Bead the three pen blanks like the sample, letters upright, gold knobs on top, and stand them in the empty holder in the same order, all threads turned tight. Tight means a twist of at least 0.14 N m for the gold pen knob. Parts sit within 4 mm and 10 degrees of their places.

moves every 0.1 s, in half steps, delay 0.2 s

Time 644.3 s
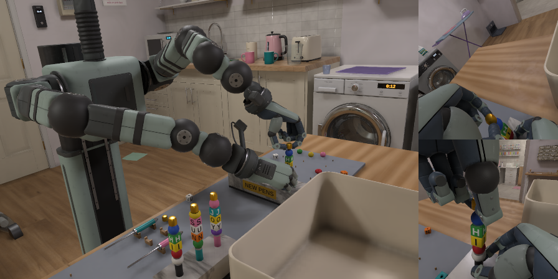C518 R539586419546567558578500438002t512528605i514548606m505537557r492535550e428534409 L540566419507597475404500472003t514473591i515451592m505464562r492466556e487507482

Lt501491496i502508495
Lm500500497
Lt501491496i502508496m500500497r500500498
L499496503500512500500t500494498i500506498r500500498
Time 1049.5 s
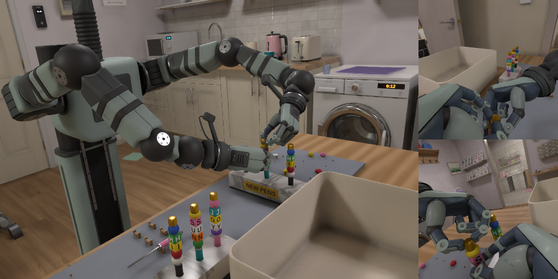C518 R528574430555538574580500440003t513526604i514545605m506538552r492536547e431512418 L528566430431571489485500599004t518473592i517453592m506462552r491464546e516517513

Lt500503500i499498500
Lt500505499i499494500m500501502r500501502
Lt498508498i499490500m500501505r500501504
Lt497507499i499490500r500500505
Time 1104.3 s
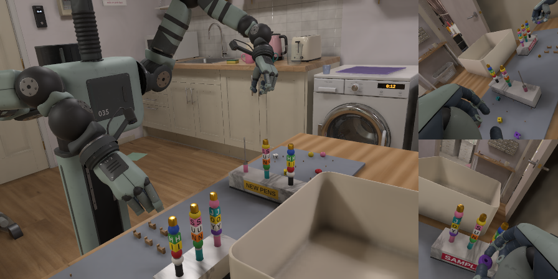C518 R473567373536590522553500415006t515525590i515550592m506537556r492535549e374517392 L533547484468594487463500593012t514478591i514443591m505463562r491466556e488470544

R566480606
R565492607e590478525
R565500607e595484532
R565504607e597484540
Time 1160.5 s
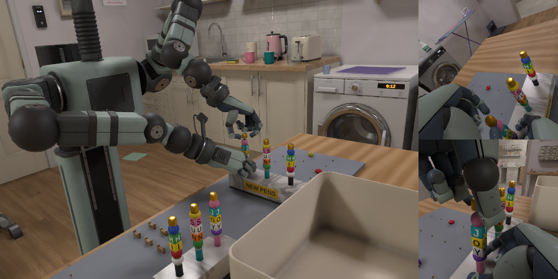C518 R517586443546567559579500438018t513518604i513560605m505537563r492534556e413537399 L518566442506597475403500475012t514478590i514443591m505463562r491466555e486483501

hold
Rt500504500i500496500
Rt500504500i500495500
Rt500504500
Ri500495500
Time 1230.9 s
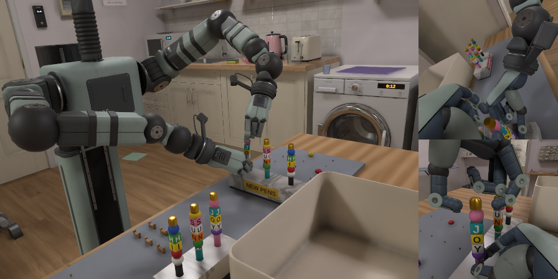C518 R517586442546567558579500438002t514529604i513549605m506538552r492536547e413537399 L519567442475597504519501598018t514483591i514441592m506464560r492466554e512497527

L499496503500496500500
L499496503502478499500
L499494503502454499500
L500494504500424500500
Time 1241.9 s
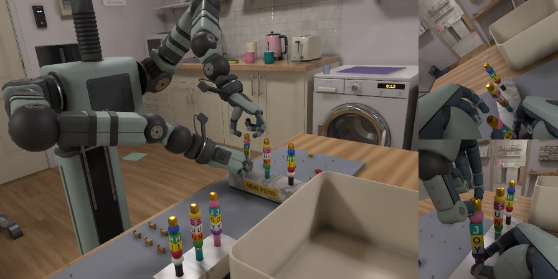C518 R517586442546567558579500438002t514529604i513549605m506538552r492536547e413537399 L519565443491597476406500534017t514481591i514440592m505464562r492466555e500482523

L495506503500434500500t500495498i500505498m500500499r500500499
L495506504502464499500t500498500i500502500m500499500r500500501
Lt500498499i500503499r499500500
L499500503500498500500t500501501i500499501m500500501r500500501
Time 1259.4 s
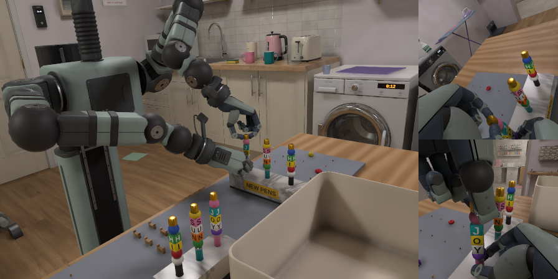C518 R517586443546567559579500438002t513529604i513548605m506538552r492536547e414537399 L519567443507596474403500474004t515475591i515452593m505463563r492466556e487484501

Lt501490496i501509496m500500497
L498498501500504500500m500500497r500500498
L498498501500522500500r500500498
L501498502500542500500m500500497r500500498e533494540
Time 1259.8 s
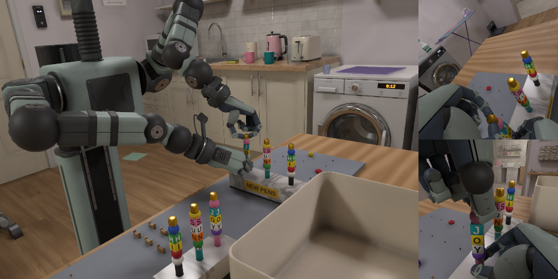C518 R517586443546567559579500438002t514529604i513548605m506538552r492536547e414537399 L519567443507596474403500474002t515473590i517452591m505463559r492466553e487484501

L501498502500564500500r500500498
L500498500500580500500
L500498500498588501500m500500498r500500498
L500498500499590503500
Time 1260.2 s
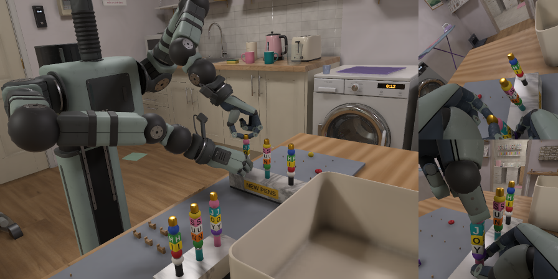C518 R517586442546567559579500438002t514528604i513548605m506538552r492536547e414537399 L519566442499597474400500503002t515473590i515453592m505463556r492466550e492482509

L499498498500590500500
L499498498500590500500m500499498r500499499
L496498497498590501500
L496498497498590501500e535544521
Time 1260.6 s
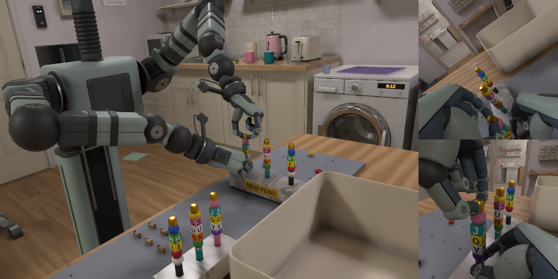C518 R517586443546567558579500438002t514528604i513548605m506538552r492536547e413537399 L519566442484597480422500563002t515473590i515453592m505463554r492466549e504485528

L496498497498592501500
L497500499500588500500r500499499
Rt498507498i501495499 L496500500500574500500
Rt497504499i500498500m500499502r500499501 L496500500500556500500t500493497i501507496
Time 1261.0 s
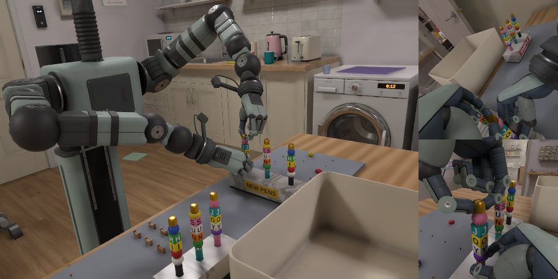C518 R517586443546567558579500438001t515529604i513548605m506538552r492536547e414537399 L518566442475597494477500597003t515473590i515453592m505462553r492465548e511493534

Rt497505498i500497499 L496500500500530500500t500498499i501503499
Rt498506498i501496498m500499502 L496500500500510500500t500501500i500499500r500501501
Rt498507498i501494498
Rt498508498i501493498 Lt500501500i500499500
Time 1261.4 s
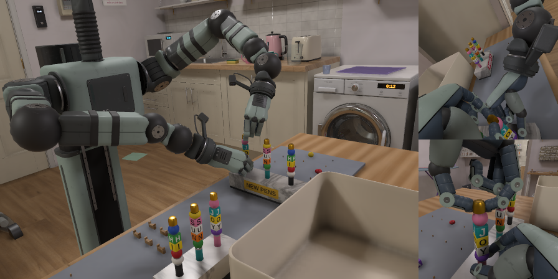C518 R518586443546567559579500438001t514529605i513548605m506537554r492536548e414537400 L518567442475597504519500598003t516473590i515452592m505462552r492464547e512496527

Rt499509497m500501499r500501499 Lt500501500i500499500
Ri501492497 Lt500504500i500497500
Rt499509497 Lt499507501i498491499m500501503r500500502
Rm500500499 Lt499508502i498487499m500500505r500501505
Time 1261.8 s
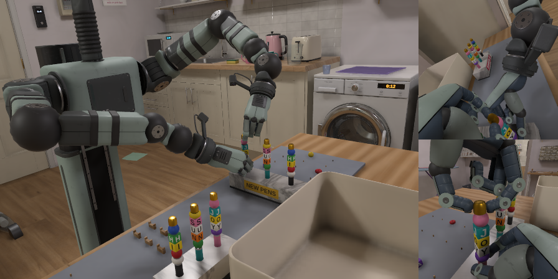C518 R517586443546567559579500438001t514529604i513547605m506537554r492536548e414537400 L518567442475597504519500598005t516474590i515451592m505462552r492465548e512496527

Lt499504500i499491499m500500505
Li499497500m500500505r500501505
Lt499499499i500501500m500500505
Lm500501504
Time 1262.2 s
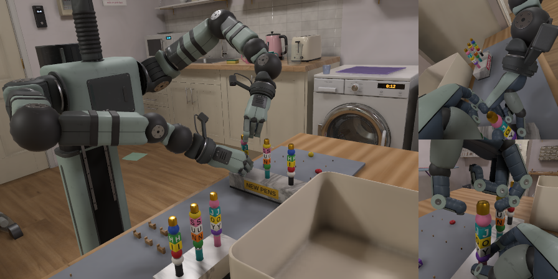C518 R517586443546567559579500438001t514529604i514547605m506538553r492536547e414537400 L518567442475597505519500598018t515482592i514439591m505463557r492466552e512496527

Lr500500501
L498496501500496500500
L498494501500478500500m500500501
L498494501500454500500
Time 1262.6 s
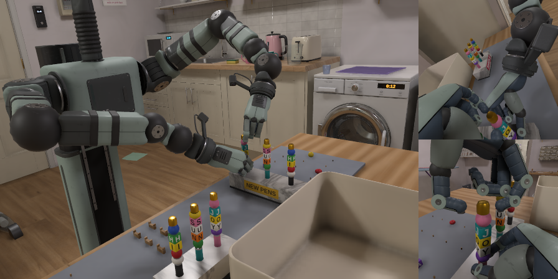C518 R517586443546567559579500438001t514529604i514547605m506538553r492536547e414537399 L518567442475597505519500598017t514481591i514440591m505464562r492466555e512496527

L497494504502424499500
L497496504502402499500
L497496504501394497500
L497498504501392497500e467464469
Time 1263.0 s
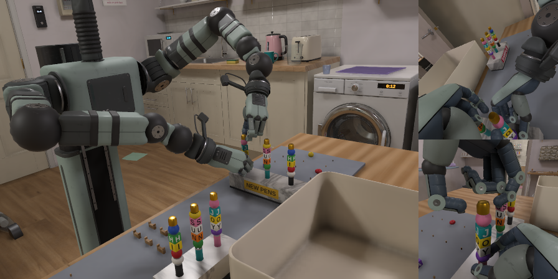C518 R518586443546567559579500438000t514529604i514547605m506538553r492536547e414537399 L518566442474596497486500599016t514481591i514440591m505464562r492466555e511493533

L497498504501392497500
L498498501501390497500
L496500502501390497500
L494500501499394498500t500498500i500501500
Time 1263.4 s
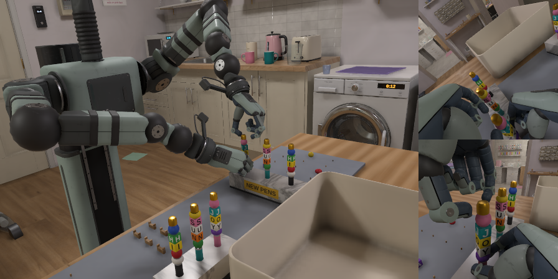C518 R517586443546567559579500438001t514529604i514547605m506538553r492536547e414537399 L519566443484597480420499560016t514481591i514440591m505464563r492466555e504485528

L494502501499410498500t500499500
L494506501502434499500t501496499i501504499m500500499r500500499
L496504502502464499500t500498500i500502500m499500500r500500501
Lt500497499i500503499m500500499r500499500
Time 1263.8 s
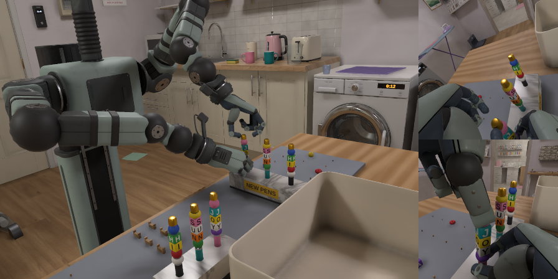C518 R517586443546567559579500438001t514529604i514547605m506538553r492536547e414537400 L519566443503596473401500490015t514480591i514441591m505464563r492466555e490482506

L499500503500498500500t501494498i501505498m500500497r500499498
Lt501492497i501508497r500500497
L497498499i501506498m500500497r500500498
L496498495t500504501i499496502m500500502r500501502
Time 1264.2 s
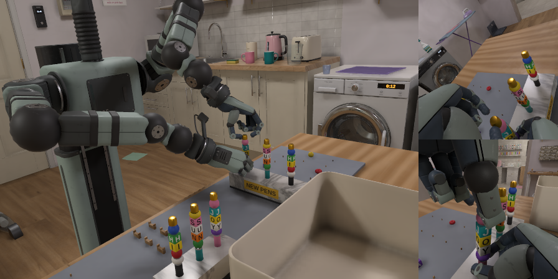C518 R517586443546567559579500438000t514530604i513548605m506538553r492536547e414537400 L519567443507596475403500474010t514477590i515445590m505464561r492466555e487484501

L494498492t500505502i499498503m500500503
Li500502503
Li500504501
L498500501i501505500
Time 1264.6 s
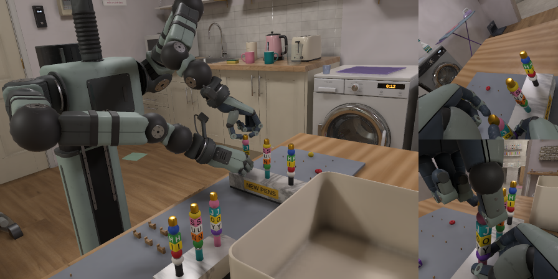C518 R517586443546567559579500438000t514530604i513548605m506538553r492536547e414537400 L519567442507596475403500474009t514476590i515446591m505464561r492467555e486484500

Li501505500
Li501505500
L498498501i500505500
Lt500499500i500501500
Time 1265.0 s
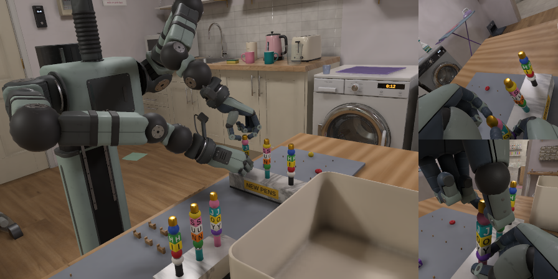C518 R517586443546567559579500438000t514530604i513548605m506538553r492536547e414537400 L518567441507597475403500474008t514478591i516451592m505464562r492467555e486484500

Lt500496499i500502498
Lt500493498i501505496m500500498r500500498
Rt497509497 Lt500493497i501506496m500500497
Lr500500497
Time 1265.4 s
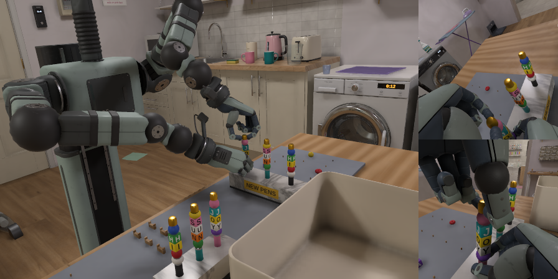C518 R517586443546567559579500438000t514530604i513548605m506538553r492536547e414537400 L519567442507597475403500474006t514477591i516454592m505464562r492467555e486484500

L498498501500504500500t501494497i502508496m500500497
L498496501500522500500t501494498i502509496m500500497r500500498
L501496502500542500500r500500498
L500496500500564500500t500494497m500500497r500500498
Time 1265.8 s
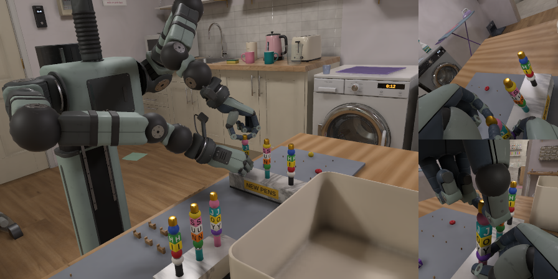C518 R517586443546567559579500438000t514530604i513548605m506538553r492536547e414537400 L518567441506597475403500475003t514474590i516454592m505464559r492467552e486484500

L500496500498580501500t500493497i496508495r500500498e564498587
L500496500498588501500t501492496i496508494m500500498r500500498
L500498500498590501500t502492496i497507495m500500498r500499498
L499498498500590500500t501494497i498504497m500499498
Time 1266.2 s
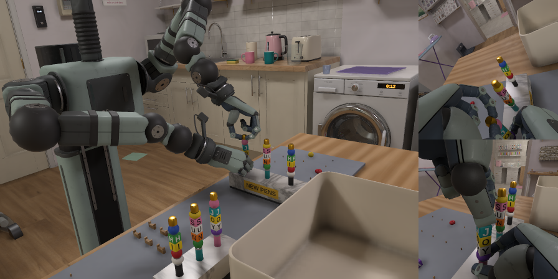C518 R517586443546567559579500438000t514530604i513548605m506538553r492536547e414537400 L518567441495597475402500519000t514474590i521458591m505463555r492467550e495482513

L500498500500590500500t500491497i501507496r500499499
L500498500499590503500r500499499
L500498500499590503500
L500500500500590500500t500491497i501506496
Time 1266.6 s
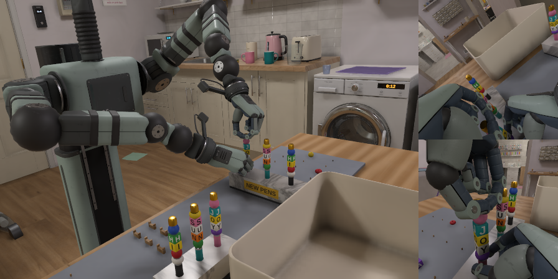C518 R518586443546567559579500438000t514530604i513548605m506538553r492536547e414537400 L518566441481597483434500575000t516469588i518461589m505463553r492466548e506487530

L500500500500586500500t500491496r500499499
L500500500501574502500
L502502499501558502500i501506495
L503502501500532500500t499497498i500500498m500500502r500500502
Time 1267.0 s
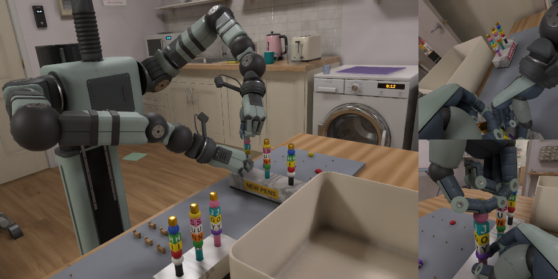C518 R518586443546567559579500438000t513530604i513548605m506538553r492536547e414537400 L517566441475597498492500600000t516468590i517461590m505463553r492465547e511493531

Lt498505501i498489501m500500504r500502505
L504500500501500502500t498512500i498481501m500502507r500501505
Lt497514501i498482502m500501504r500501505
Lt496514501m500501504r500501505
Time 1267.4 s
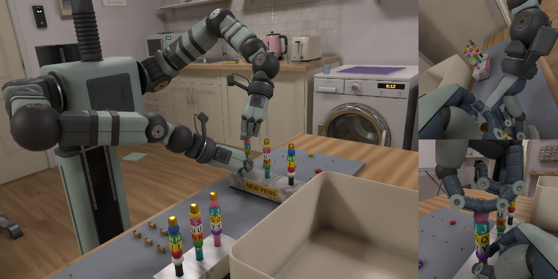C518 R518586443546567559579500438000t513531604i513549605m506538553r492536547e414537400 L517566441475597504520501598000t517467589i516458590m505463555r492465549e511496526

Lt498507500m500499504
Lt499502500
Lt500499500
L496498500
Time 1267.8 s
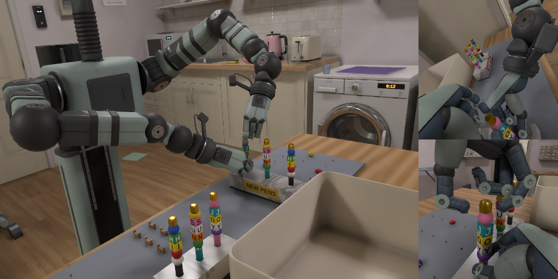C518 R517586443546567559579500438000t513530604i513548605m506538553r492536547e414537399 L518567441475597504519501598018t514483591i514441592m505464560r492466555e512496526

L496498500500496500500
L498496501500478500500t500499500
L499494503502454499500e500492529
L499494503502424499500
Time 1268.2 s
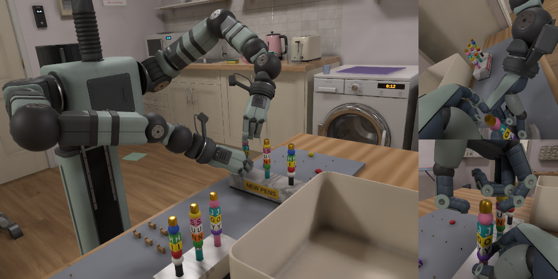C518 R517586443546567559579500438000t513530604i513548605m506538553r492536547e414537399 L518567441474597504518500598017t514482591i514440592m505463563r492467556e512496526

Rt500508497 L497496504502402499500
L497496504501392497500
L497498504501390497500
L499498503499390498500
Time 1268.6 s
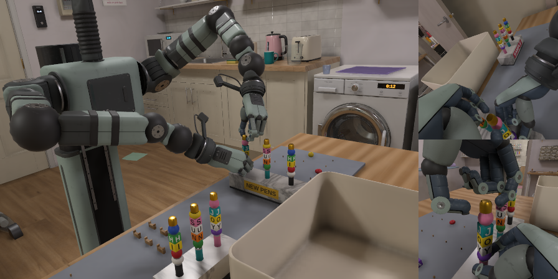C518 R517586443546567559579500438000t513530604i513548605m506538553r492536547e414537399 L518566441475596492468499595017t514481591i514440592m505463563r492467556e510492533

L496498502501392497500
L496500500501392497500
L496500500501394497500t501498500i500502500
L494504501501412497500t500499499i500502499e445516400
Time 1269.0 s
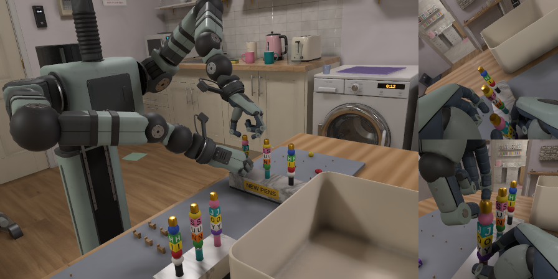C518 R517586443546567559579500438000t513530604i513548605m506538553r492536547e414537399 L519566442488597477410499543017t514481591i514440592m505463563r492467556e500483522

L494506501500434500500t500496499i500505498m500500498r500500499
L495504503500462500500t500498500i500502500m500501500r500499500
L496500502t500498500i500503500m500500499r500500499
Lt500501501i500499501m500500501r500500501
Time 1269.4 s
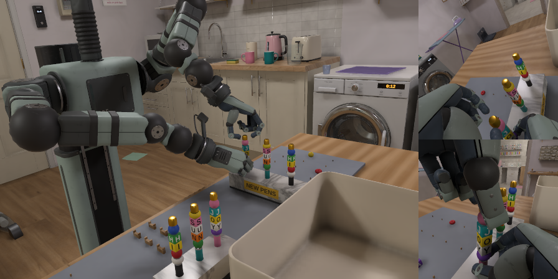C518 R517586443546567559579500438000t513530604i513548605m506538553r492536547e414537400 L519566442505596474402500480014t514479590i514443591m505463562r492467556e488484502

Lt500500501
hold
hold
Lr500500499
L497500499
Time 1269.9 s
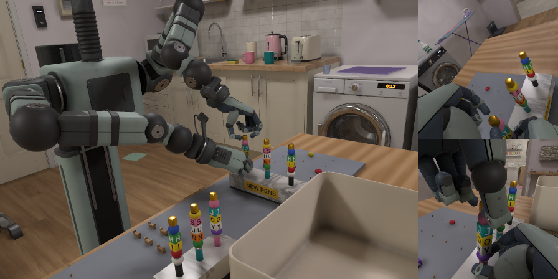C518 R517586443546567559579500438000t513530604i513548605m506538553r492536547e414537400 L518567442507596475403500474012t514478591i514443592m505463563r492466556e487485500

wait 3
L497498499
L496498497t501498499i500502500
Lt501495499i501505500
Li500505500
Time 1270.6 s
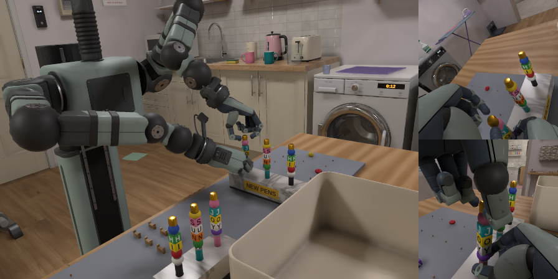C518 R517586443546567559579500438000t513530604i513548605m506538553r492536547e414537400 L518567441507596475403500474012t514478591i514443592m505463563r492466555e487485500

Li500505500
Lt499503500i500505500
Lt500503500i501505500
Li501505500
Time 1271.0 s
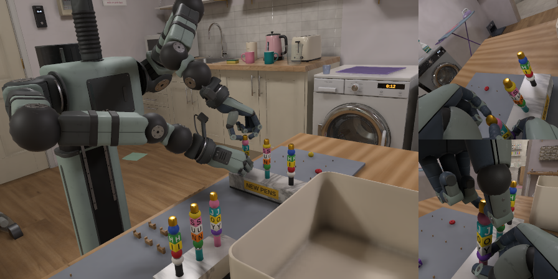C518 R517586443546567559579500438000t513530604i513548605m506538553r492536547e414537400 L518567441507596475403500475006t515474590i515448592m505463563r492466555e487485500

Li501505500
Lt500498500i500502499
L498498501t500494498i500504497m500500498r500500498
Lt501493498i501505496m500500497
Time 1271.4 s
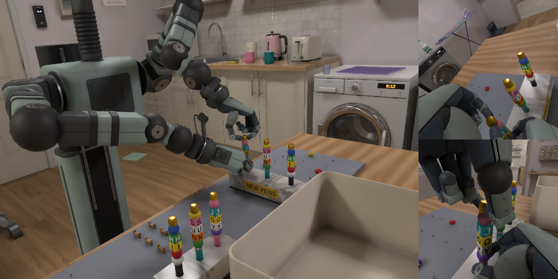C518 R517586443546567559579500438000t513530604i513548605m506538553r492536547e414537400 L518567441507596475403500474006t515477590i516453592m505463563r492466555e487485500

Lr500500497
L498498501500504500500t500496499i501505498m500500497
L498498501500520500500m500500497r500500498
L498498501500542500500r500500498
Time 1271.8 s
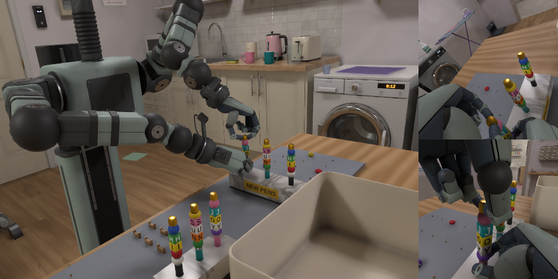C518 R517586443546567559579500438000t513530604i513548605m506538553r492536547e414537399 L518567441507596475403500475004t515475590i516453592m506463560r492466553e487485500

L500498500500566500500m500500497r500500498
L500498500501582502500
L500498500499588503500t500496498m500500498r500499498
L499498498498590501500t499494497i501506496m500500498
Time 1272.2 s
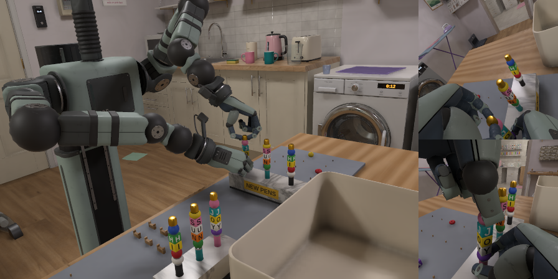C518 R517586443546567559579500438000t513530604i513548605m506538553r492536547e414537399 L518567441499597474400500503004t515475591i516453592m506463557r492466551e492483508

L496498497498588501500t499496498i501505497m500500498r500499498
L496498497500590500500m500499498
L496498495500590500500r500499499
L496496495498590501500
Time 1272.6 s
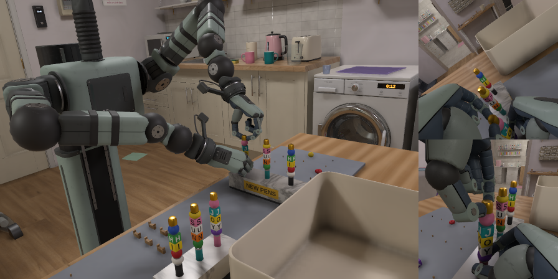C518 R517586443546567558579500438000t513530604i514547604m506538553r492536547e414537399 L518567441483597480422500563003t514474590i515454592m506463554r492465549e504485527

L494498496498590501500
L494498496497588499500
L493498499499574498500t501496498i501505498
L493500499500558500500t501497499i501504499
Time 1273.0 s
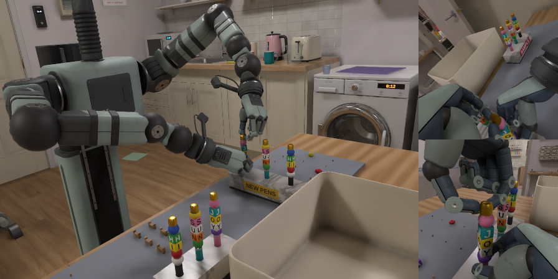C518 R517586443546567558579500438000t513530604i514546604m506538553r492536547e414537399 L518566441474596494477500597003t514473590i516454591m506462553r492464548e511492532

L493500499501532502500t500499500i500501500
L494500501500512500500t499500500i500499500
Lt500501500
R496498497 Lt500502500i500498500
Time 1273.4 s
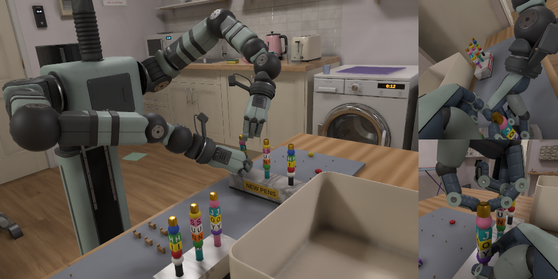C518 R517586443546567559579500438000t513529604i514546604m506538553r492536547e414537399 L518567440474597504519501598002t515473590i516456592m506462553r492464548e512496526

Lt500502500i500498500
Lt500504500i499496500
Lt499507501i498490500m500501503r500501502
Lt499509502i497485499m500500505r500501504
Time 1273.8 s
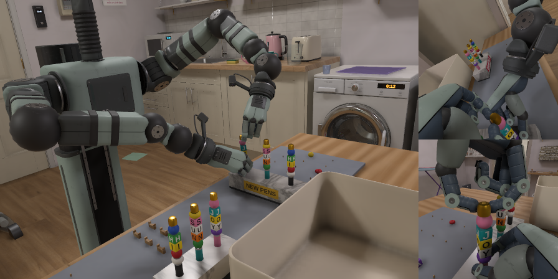C518 R517586443546567559579500438000t513529604i514546604m506538553r492536547e414537399 L518567441475597504520501598004t514475590i516453592m506462553r492464548e512496526

Lt500506500i499490499m500500505r500502505
Lt500502500i499495500m500500505r500501505
Lt501498499m500501504r500500504
Li500501501m500501504r500500503
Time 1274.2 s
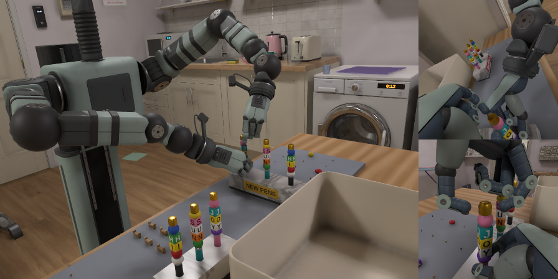C518 R517586443546567558579500438000t513530604i514546604m506538553r492536547e414537399 L518567441475597505520501598019t513483591i514440591m506462557r492466551e512496526

Lt501495500i501504500
Rt501509497i501494498 L497496499t500498499i500503499
Lt499500500i500501500
Lt500499500i499500500
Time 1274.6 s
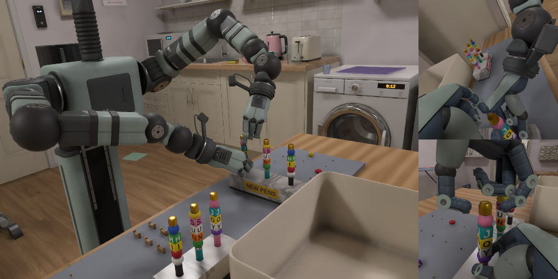C518 R517586443546567559579500438000t513530604i514546604m506538553r492536547e414537399 L518567441475597504520501598016t514481590i514441592m506464562r492466555e512496526

Lt500498499i501504499m500500499r500500499
Lt500500501i500501500m499500500r499500500
Rt500506498i501495498 Lt500499500i500501500
Rt500502499i500498499 Li500499501r500500501
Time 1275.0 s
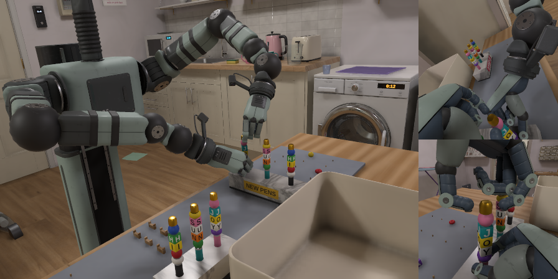C518 R517586443546567558579500438000t514530604i514547605m506538553r492536547e414537399 L518566440475597504520501598013t514479590i514443591m506464562r492466555e512496526

Rt500499500i500501500
hold
Rt500499500i500501500
Ri500501500 L496498502
